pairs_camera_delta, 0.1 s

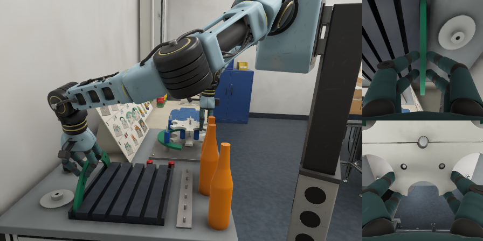R 107 19 1128, -6 96 29, 6 -29 96, 85, tips 19 -50 131, 19 51 131, -19 45 132, -19 -45 132. L -273 135 715, -2 85 53, -100 -5 4, 9, tips 18 13 131, 19 -12 131, -19 -13 131, -19 13 131. Base. Camera 426, 4 -96 -29

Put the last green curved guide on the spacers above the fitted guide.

R: position x=+0 y=+0 z=+0 rotation rx=+0.0 ry=-0.1 rz=+0.0 grip=-15 thumb thumb_x=+0 thumb_y=+13 thumb_z=+0 index index_x=+1 index_y=-19 index_z=+0 middle middle_x=+1 middle_y=-7 middle_z=+0 ring ring_x=+1 ring_y=+7 ring_z=+0 | L: position x=+0 y=+1 z=+0 rotation rx=+0.0 ry=-0.1 rz=+0.0 grip=-9 thumb thumb_x=+0 thumb_y=-5 thumb_z=+0 index index_x=+0 index_y=+6 index_z=+0 middle middle_x=+0 middle_y=+5 middle_z=+0 ring ring_x=+0 ring_y=-5 ring_z=+0 | base forward=+0 left=+0 turn_left=+0.0
